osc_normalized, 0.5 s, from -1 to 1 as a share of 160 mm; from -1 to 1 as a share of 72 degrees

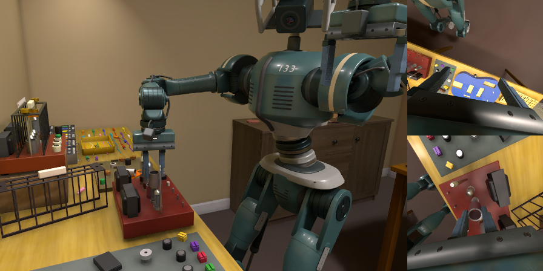R 456 -91 130, 0 0 -100, 95 -32 0, 29. L 252 332 408, 0 0 -100, 0 100 0, 110. Base. Camera 767 612 437, -54 -80 -25, -83 56 2

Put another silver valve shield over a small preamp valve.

[0.003, -0.002, -0.247, 0.000, 0.000, 0.000, 0.49, 0.000, 0.000, 0.000, 0.000, 0.000, 0.000, -1.00, 0.000, 0.000, 0.000]
